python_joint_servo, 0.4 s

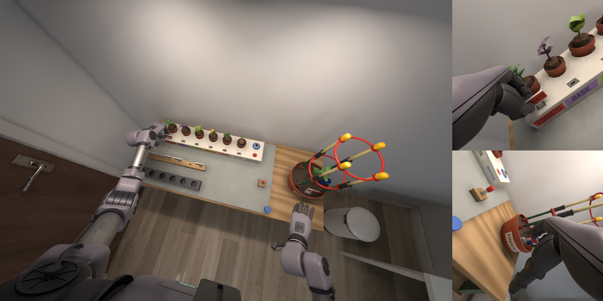R joints -43 22 133 150 47 -160, 281 -314 171, 24 -51 -83, 97 11 21, 96, tips 15 -12 123, 26 105 124, 5 106 125, -16 106 122, -40 102 103. L joints 18 26 63 42 -41 -24, 572 480 110, 13 -2 -99, -99 7 -13, 5, tips 15 -38 124, 21 -58 126, 5 -57 125, -12 -43 56, -28 -40 51. Torso joints 674. Base. Camera 217 14 924, 39 9 -92, 23 -97 0
right.servo_j([-0.747, 0.381, 2.321, 2.619, 0.822, -2.794])
right.gripper.move(0.096)
right.move_thumb(0.015, -0.012, 0.123)
right.move_index(0.026, 0.105, 0.124)
right.move_middle(0.005, 0.106, 0.125)
right.move_ring(-0.016, 0.106, 0.122)
right.move_little(-0.040, 0.102, 0.103)
left.servo_j([0.313, 0.452, 1.096, 0.730, -0.719, -0.420])
left.gripper.move(0.005)
left.move_thumb(0.015, -0.038, 0.124)
left.move_index(0.021, -0.058, 0.126)
left.move_middle(0.005, -0.057, 0.125)
left.move_ring(-0.012, -0.043, 0.056)
left.move_little(-0.028, -0.040, 0.051)
torso.move(0.674)
base.move(0.000, 0.000, 0.000)

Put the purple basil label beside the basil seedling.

left.gripper.move(0.015)
left.move_thumb(0.015, -0.032, 0.124)
left.move_index(0.021, -0.062, 0.125)
left.move_middle(0.005, -0.062, 0.125)
left.move_ring(-0.012, -0.041, 0.065)
left.move_little(-0.027, -0.038, 0.058)
